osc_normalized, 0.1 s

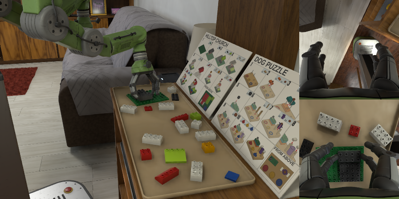R 474 -120 49, -7 -37 -93, -99 15 1, 76, tips 19 -46 146, 18 46 146, -18 37 147, -18 -37 146. L 393 321 189, 0 0 -100, 0 -100 0, 126, tips 18 74 147, 18 -74 147, -18 -74 147, -18 74 147. Base. Camera -147 -1058 523, 52 75 -41, 83 -56 0

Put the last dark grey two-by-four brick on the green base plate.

[-0.003, 0.010, -0.008, -0.001, 0.000, -0.007, -0.21, 0.000, 0.000, 0.000, 0.000, 0.000, 0.000, 0.000, 0.000, 0.000, 0.000, 0.000, 0.000, 0.000, 0.000, 0.000, 0.000, 0.000, 0.000, -1.00, 0.000, 0.000, 0.000, 0.000, 0.000, 0.000, 0.000, 0.000, 0.000, 0.000, 0.000, 0.000, 0.000, 0.000, 0.000]
